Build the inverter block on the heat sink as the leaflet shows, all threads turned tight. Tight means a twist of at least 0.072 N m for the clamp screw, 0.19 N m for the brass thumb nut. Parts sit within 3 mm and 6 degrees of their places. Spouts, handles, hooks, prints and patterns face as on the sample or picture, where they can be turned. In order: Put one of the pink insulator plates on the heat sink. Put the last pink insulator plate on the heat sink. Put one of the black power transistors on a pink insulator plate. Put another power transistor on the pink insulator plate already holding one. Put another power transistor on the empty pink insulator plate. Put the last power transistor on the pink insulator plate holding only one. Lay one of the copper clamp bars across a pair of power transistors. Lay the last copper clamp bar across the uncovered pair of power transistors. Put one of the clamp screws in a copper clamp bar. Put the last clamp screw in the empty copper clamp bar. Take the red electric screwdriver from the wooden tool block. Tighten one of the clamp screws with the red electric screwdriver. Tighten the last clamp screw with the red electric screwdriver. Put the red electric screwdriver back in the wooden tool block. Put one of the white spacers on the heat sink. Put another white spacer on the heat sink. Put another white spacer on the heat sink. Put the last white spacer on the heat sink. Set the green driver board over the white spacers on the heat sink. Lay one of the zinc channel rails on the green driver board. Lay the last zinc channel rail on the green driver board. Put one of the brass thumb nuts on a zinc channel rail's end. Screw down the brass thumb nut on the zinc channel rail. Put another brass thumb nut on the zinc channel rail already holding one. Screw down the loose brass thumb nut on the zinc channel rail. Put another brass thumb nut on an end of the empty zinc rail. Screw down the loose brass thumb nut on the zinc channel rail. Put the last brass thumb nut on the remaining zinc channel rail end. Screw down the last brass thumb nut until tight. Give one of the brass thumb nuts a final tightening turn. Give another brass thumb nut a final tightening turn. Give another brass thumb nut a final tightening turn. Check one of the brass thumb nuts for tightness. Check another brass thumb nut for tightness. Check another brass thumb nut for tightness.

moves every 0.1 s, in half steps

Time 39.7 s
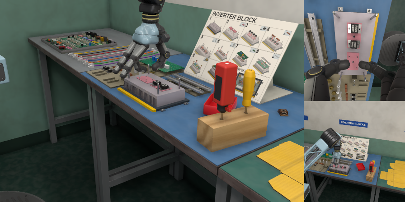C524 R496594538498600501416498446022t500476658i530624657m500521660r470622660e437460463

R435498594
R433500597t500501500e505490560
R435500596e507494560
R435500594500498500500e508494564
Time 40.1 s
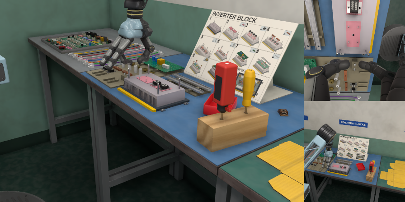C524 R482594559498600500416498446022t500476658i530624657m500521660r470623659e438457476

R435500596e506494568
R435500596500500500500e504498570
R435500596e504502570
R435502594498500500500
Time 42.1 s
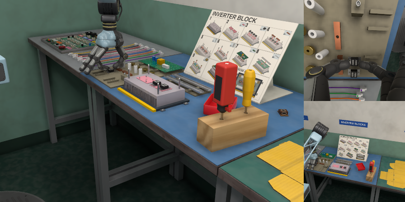C524 R454613599498600499416497446021t500477658i530624657m500521660r470623658e445466514

hold
hold
Rt500502500m500498500r500502498
Rt500505500m500494500
hold
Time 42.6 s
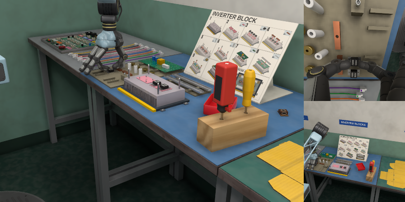C524 R454613599498600499416498446015t500479658i530624657m500518661r470622659e445466514

Rt500504500m500494500r500502498
Rt500499500m500499499
Rt500501498i500499502m500496497r500501499
Rt500502498i500495504m500495497r500499501
R500498500i500493506r500497503
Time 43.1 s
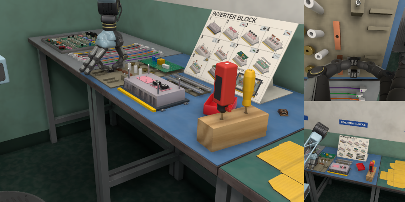C524 R454613599498600499416498446013t500479658i530623658m500516660r470621661e445466514

R500494500t500504498i500492506m500494497r500495504
R502486498i500492506m500493497r500494505
R503476496t500505498i500492506r500493505
R510462485i500492505m500492497r500493505
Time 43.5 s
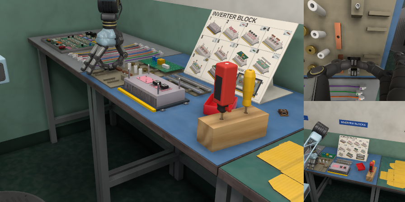C524 R454611598498600499416498446013t500479658i530614665m500516660r470616665e444465513

R521450471i500492505r500494504e489478455
R533438452t500505497i500492505r500493504
R543432438i500492505r500494504
R552444425i500492504r500494503
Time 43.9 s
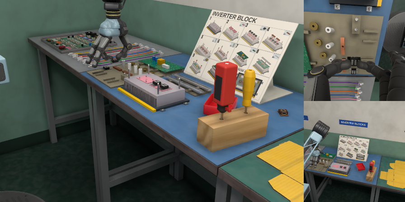C524 R461598589498600499416498446013t500479658i530603672m500516661r470606671e440458500

R559464416i500493504r500495503
R564484410498500502500i500494503
R566496408r500496502
R565502406
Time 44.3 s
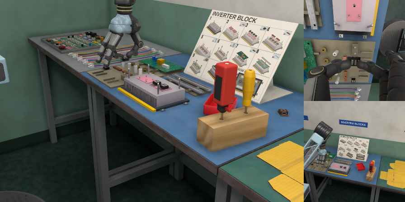C524 R474593570497600498416497445013t500480658i530596676m500516661r470601674e438456485

R565500406500500500500e500510432
R565498406e500514434
R566502408r500498500
R560510414
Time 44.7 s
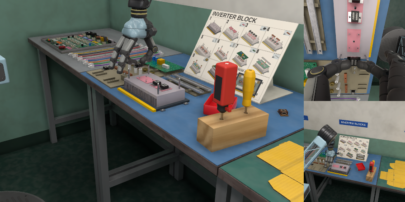C524 R489593550497600499416497445013t500480658i530595676m500516661r470598675e438459471

R555518423r500497501
R540528443
R522532467
R509520489
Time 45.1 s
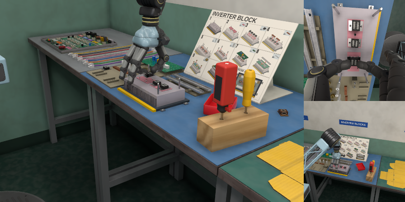C524 R498598537497600499416497445013t500480658i530595676m500516661r470595676e440463464

R502506498
hold
hold
R498502500502500502500
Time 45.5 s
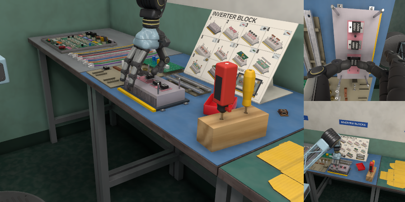C524 R498599537497600498416497445013t500480658i530595676m500516661r470595676e440463464

R498504498504500503500
R498506496504500503500
R500508498
R500510500
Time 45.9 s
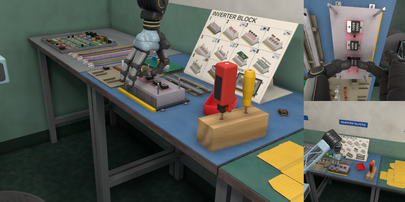C524 R497601536495600501416496445013t500480658i530595676m500516661r470595676e441465462

R500510502
R500506500
hold
hold
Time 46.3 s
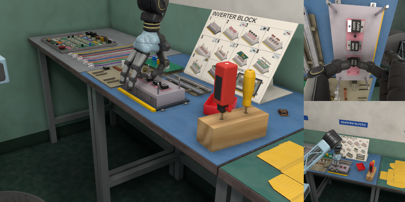C524 R497602537495600501416497445013t500480658i530595676m500516661r470595676e441466462

Rt500503499m500496498
Rt500499500m500499500
Rm500501500
Rt500499500
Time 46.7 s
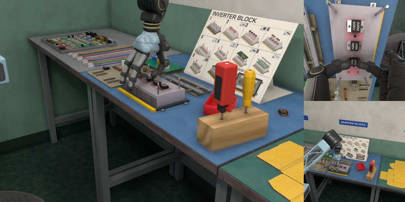C524 R497602537495600501416497445013t500479658i530595676m500516661r470595676e441466462

Rt500498500i500505497m500504500r500505497
Rt500496500i500517491m500505500r500516491
Rt500498500i500517491r500520488
Ri500516490r500519488
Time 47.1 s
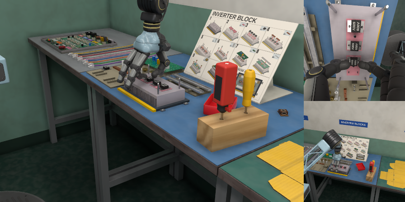C524 R497602537495600501416497445021t500476658i530609669m500521661r470608669e441466462

Ri500512491r500515490
Ri500510492
R497490504i500508493m500500499r500505496
R491470511r500502498
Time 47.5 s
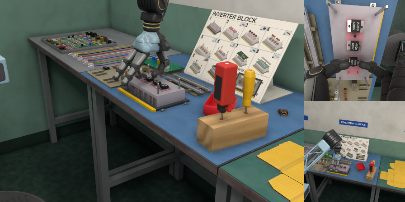C524 R497602537495600501416496445021t500476658i530621660m500521661r470623659e441465463

R478458531
R459464559r500501499
R445480581e495480545
R438492592498500498500e503486556
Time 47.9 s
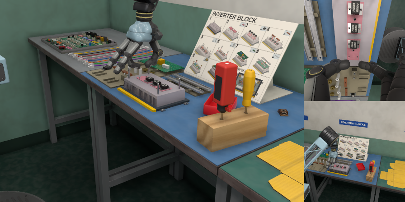C524 R489594548496600501416497445021t500476658i530624657m500521660r470624657e438460469

R437498594e505488562
R435498596
R435500594
R435500594
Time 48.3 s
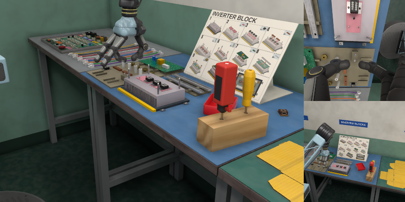C524 R475594568497600500416497446021t500476658i530624657m500521660r470624657e439457483

R435500596498500500500
R435500596
R435500594
R436502592500498500500
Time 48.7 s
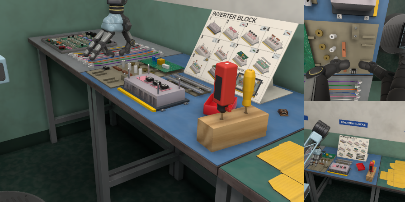C524 R461594589497600498416496446021t500476658i530624657m500521660r470624657e439457499

R440516588e507516574
R447540579500500498500e515528573
R460552557e516532565
R474548535
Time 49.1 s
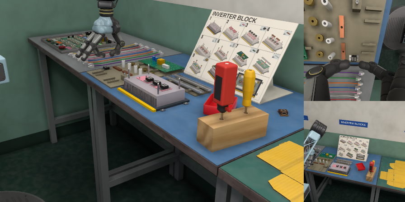C524 R451600604497600498416497445021t500476658i530624657m500521660r470624657e441462515

R488532518
R497514506
hold
hold
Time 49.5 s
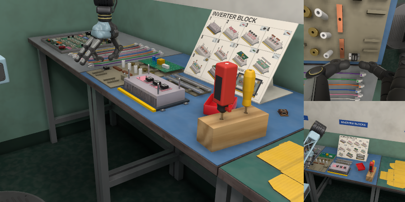C524 R448606608498600498416497445021t500476658i530624657m500521660r470624657e442464519

R498516498
R498530498
R498532500
R500522500
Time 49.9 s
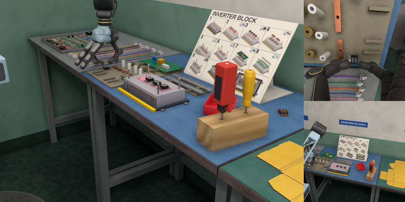C524 R448610608497600498416497445021t500476658i530624657m500521660r470624657e444466521

R500516498
R500514500
hold
hold
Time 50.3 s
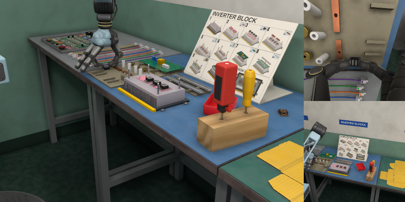C524 R448613608498600498416497445021t500476658i530624657m500521660r470624657e445468522

hold
hold
Rt500502500m500499500
Rt500505500m500495500
Rt500505500
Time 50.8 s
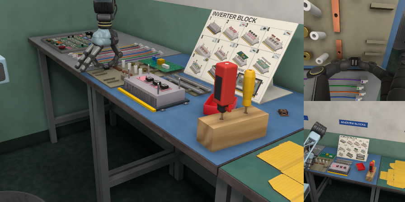C524 R448613608498600498416497445016t500479658i530624657m500519660r470624657e445468522

Rt500504500m500495500
Rt500504500m500495500
Rt500500499m500498499
Rt500501498i500496503m500495497r500496504
Rt500503497i500493506m500492496r500493506
